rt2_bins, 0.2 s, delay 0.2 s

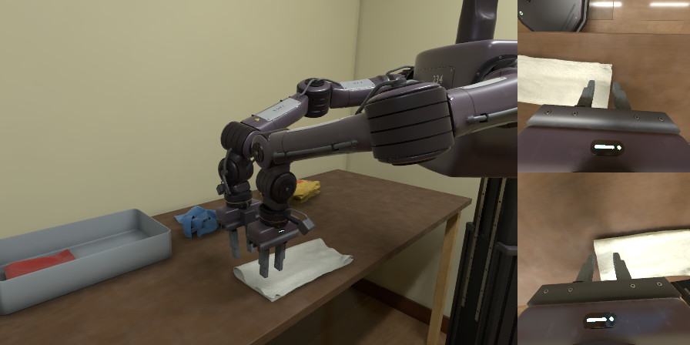R 558 6 872, -9 4 -99, -79 -61 5, 34. L 492 92 873, 1 -10 -99, 79 61 -5, 33. Base. Camera 539 782 1271, -2 -97 -25, -100 2 2

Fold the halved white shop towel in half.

0 128 129 127 128 128 128 175 128 129 126 128 128 128 179 128 128 128
